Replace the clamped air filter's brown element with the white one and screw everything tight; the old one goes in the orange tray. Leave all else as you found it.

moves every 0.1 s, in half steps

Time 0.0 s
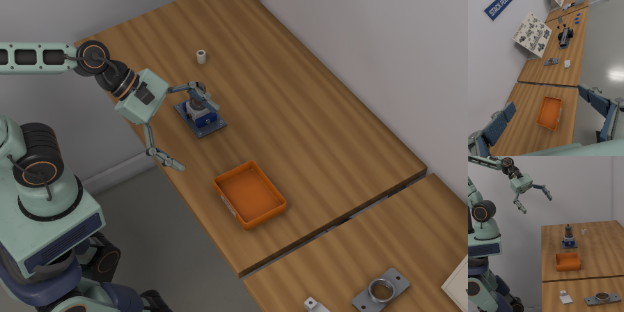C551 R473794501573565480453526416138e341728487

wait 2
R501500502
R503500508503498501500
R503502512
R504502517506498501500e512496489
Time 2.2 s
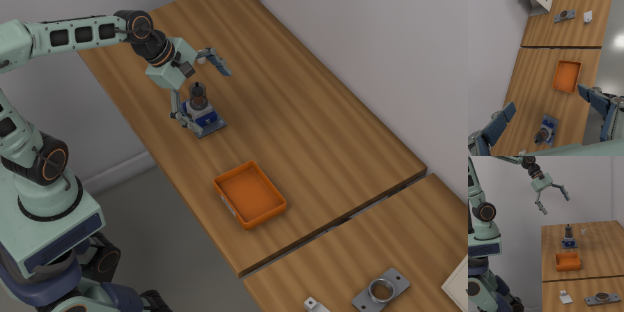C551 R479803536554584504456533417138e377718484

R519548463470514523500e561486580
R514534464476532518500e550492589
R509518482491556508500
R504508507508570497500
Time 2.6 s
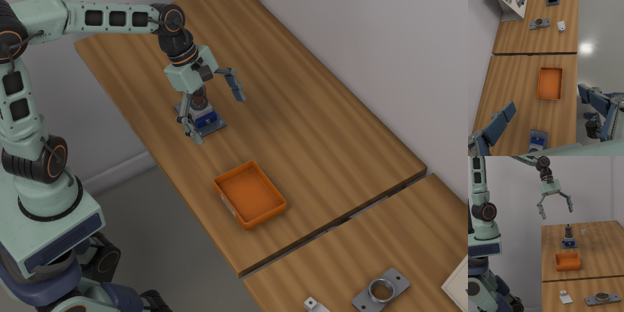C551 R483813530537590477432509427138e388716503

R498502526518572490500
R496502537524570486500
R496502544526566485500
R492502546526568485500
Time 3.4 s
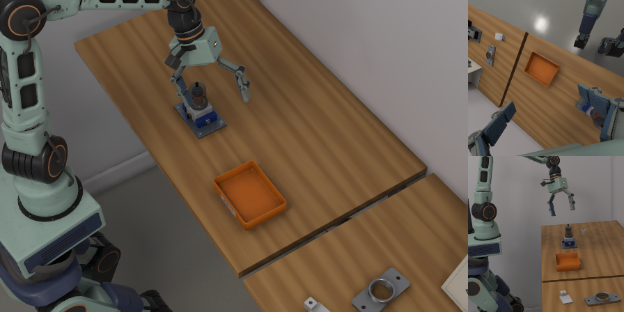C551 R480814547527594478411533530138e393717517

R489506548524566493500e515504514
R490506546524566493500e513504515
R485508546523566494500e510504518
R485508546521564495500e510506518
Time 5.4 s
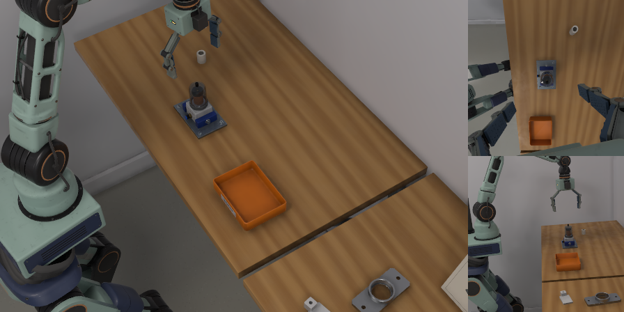C551 R465820588502600499571499570138e403723531

R493502512502518503500
R495502511502514503500
R496500505501510502500
R496500505
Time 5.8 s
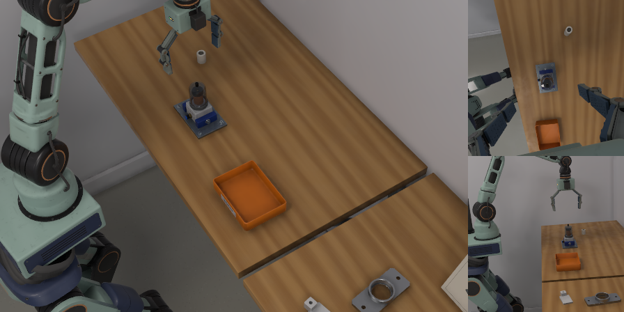C551 R464820590500600499578500562138e404723532

R498500504502502499500
hold
hold
R499512498500534500460
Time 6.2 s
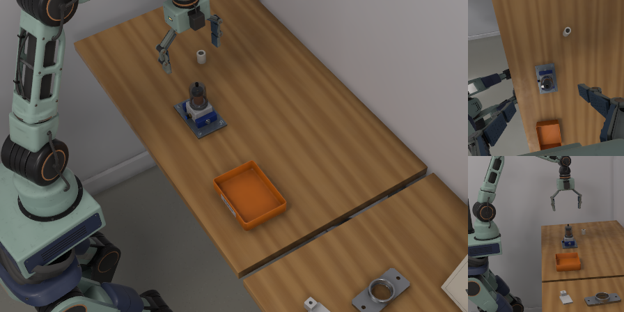C551 R464820591501600500579500561138e404723532

R499522498500572500460
R500526500500592500460
R501526502500598500460
R500526500500600500460
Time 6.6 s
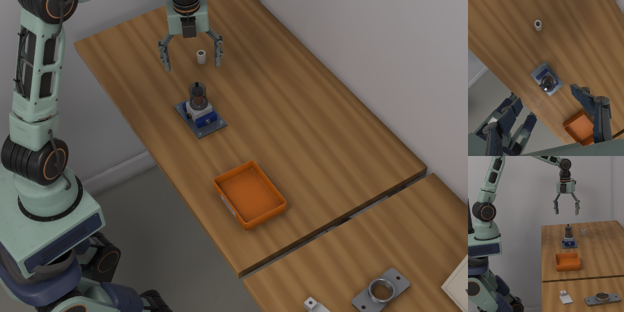C551 R464825591500600500599500510113e403724535

R500524500500600500500e501504512
R500524500500592500500
R502524499500580500500
R500514500500546500500
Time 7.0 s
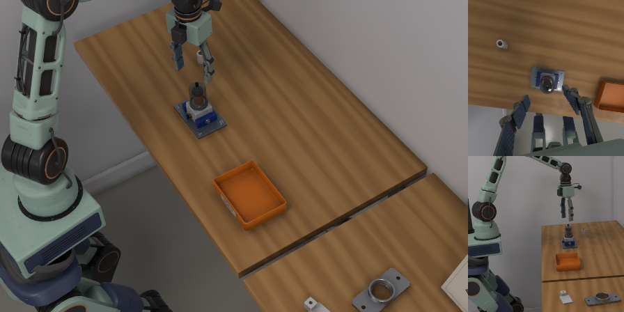C551 R464830590500600500581500442080e403725538

R499504498499516498500
hold
R500500500500498500500
hold
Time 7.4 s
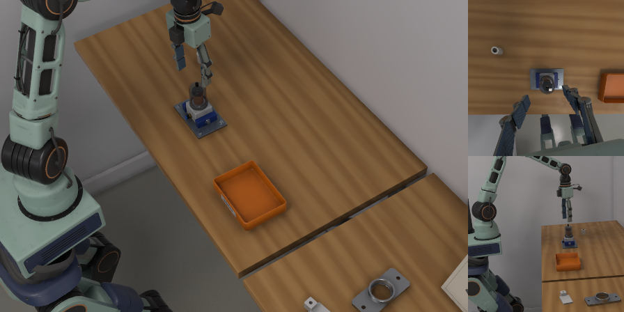C551 R464831590500600500572500431080e402726539

hold
R503516501500500500484
R504534499
R507552500500502500500
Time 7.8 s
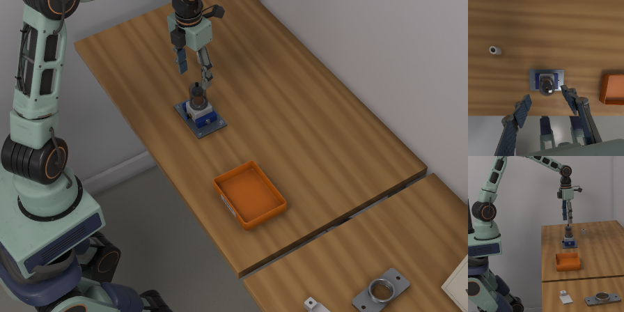C551 R465835590500600500573500431069e404727540

R506562498
R503558498e509518528
R502544499e499516527
R500528500
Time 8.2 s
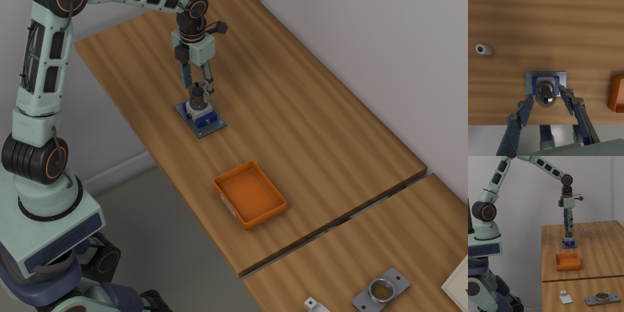C551 R466846590500600500572500431064e406730546

R500518500
R500510500500502500500
R500504500
hold
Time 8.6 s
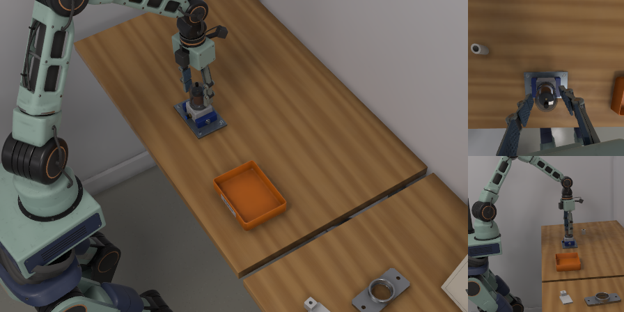C551 R465850590500600500572500430064e406731548

R500498500500500500460
R500498500500500500460
R500500500500500500460
R500500500500500500460
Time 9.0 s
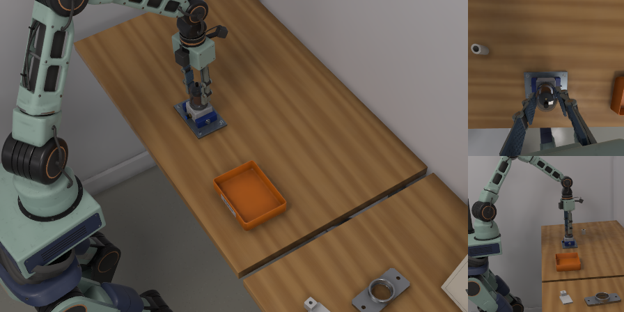C551 R465850590500600500572500430045e406731547

R500500500500500500460
R500500500500500500490
R500500500500500500490
R500500500500500500490
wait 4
R500500500500472500500
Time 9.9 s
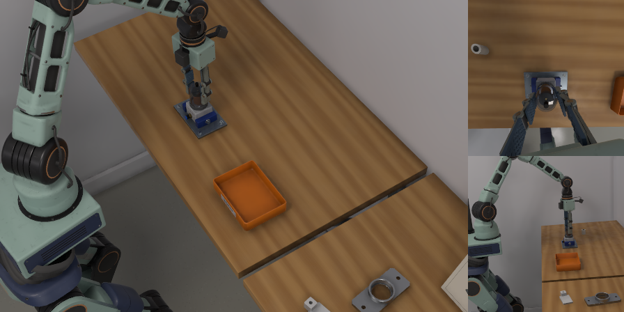C551 R465850590500600500572500430044e406731547

R500500500500440500500
R500500500500414500500
R500500500501396502500
R500500500501390502500
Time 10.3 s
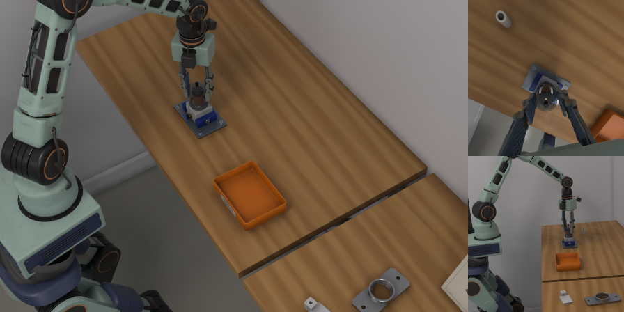C551 R465850590500600500599500483044e409730545

R502500499501392502500
R502500499501390502500
R502500499501390502500
R502500499501392502500
